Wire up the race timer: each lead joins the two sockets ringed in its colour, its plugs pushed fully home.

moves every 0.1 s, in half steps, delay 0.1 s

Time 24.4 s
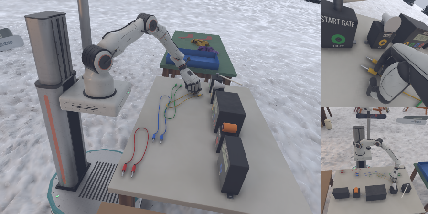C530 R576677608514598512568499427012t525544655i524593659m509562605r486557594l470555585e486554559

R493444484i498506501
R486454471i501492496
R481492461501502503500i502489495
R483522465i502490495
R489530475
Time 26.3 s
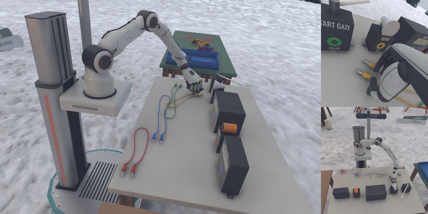C530 R579675604512599512572500430006t525547655i526586657m509562605r486557594l470555585e487550556

R494518503t500507497i501492497m500500498r500500498l500500498
R494506503t499496503i498505503m500500502r500500502l500499501
R492500502l500500501
R492502502t500495502i499506502
R493502505
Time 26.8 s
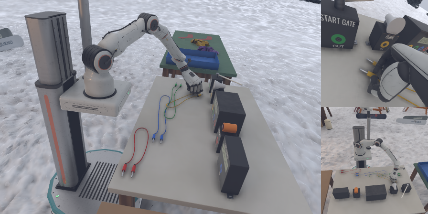C530 R579679606512598512572500431001t524550654i525583656m509561605r486557593l470555584e488553557

R493502505t500499500i500501500
R494502503
R495504501
R498506499
R499506497
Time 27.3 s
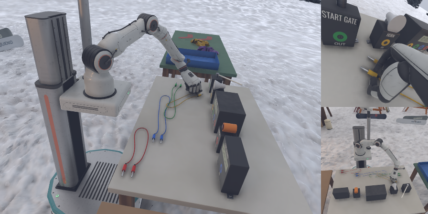C530 R577680607512598512572500431005t524548655i525586657m509562606r486557594l470556585e487554558

R499502497
hold
hold
Rt500501500i500499500
Rt500505500i501495500
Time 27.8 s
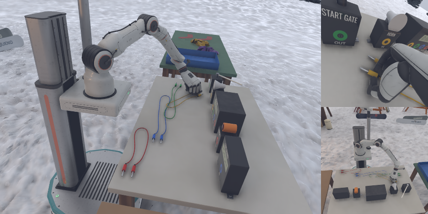C530 R577681607512598512572500431005t524548654i525586657m509562606r486557594l470556585e487555558

hold
R499500497i500495500
R498502499t500501499i500498498m500500499r500500499
Rt501506497i501494496m500500496r500500496l501501497
Rt501510495i502490494m500499495l501501496
